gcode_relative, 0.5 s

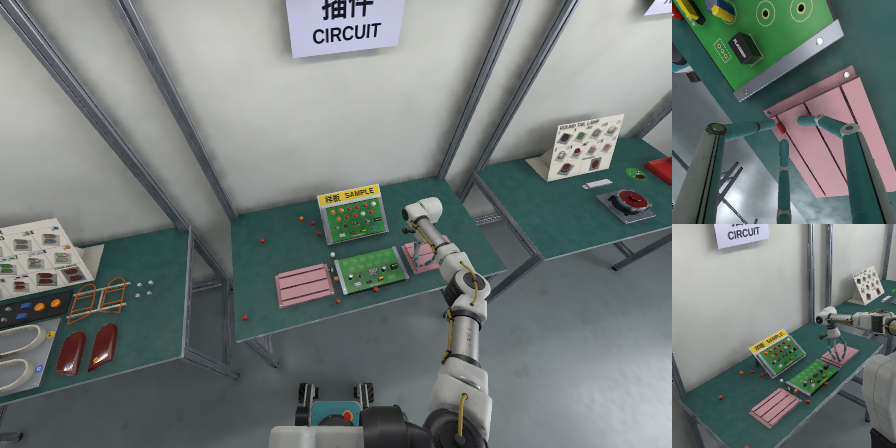R 647 -377 796, -28 -8 -96, 69 -71 -14, 36, tips 0 -22 199, 26 15 201, -19 11 200. Base. Camera 75 -7 1882, 58 1 -81, 0 -100 0

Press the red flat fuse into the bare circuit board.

G91 G1 X-1.5 Y0.1 Z7.7 A4.4 B-3.7 C13.6 S20.2
M100 (thumb) 0.0 6.4 0.6
M100 (index) -19.5 -11.7 -4.1
M100 (middle) 5.3 -3.5 -0.5
